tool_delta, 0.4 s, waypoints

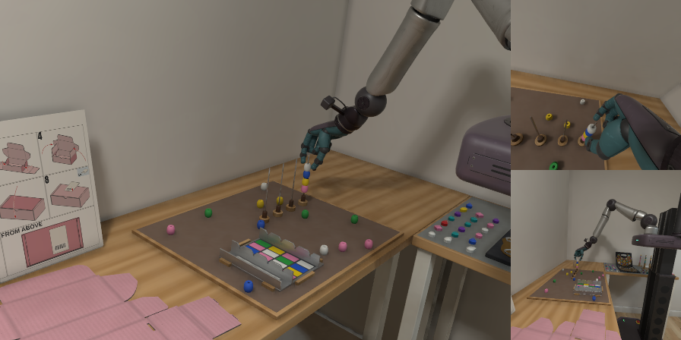R 186 457 1309, -26 96 -13, -47 0 88, 20, tips 15 22 124, 15 72 125, 6 43 73, -10 41 63, -22 39 56. Base. Camera 593, 3 35 94, 100 -9 0

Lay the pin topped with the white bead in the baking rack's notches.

R508500490502461484499t500500500i500501500m500500502r500500503l500500503 B500500500
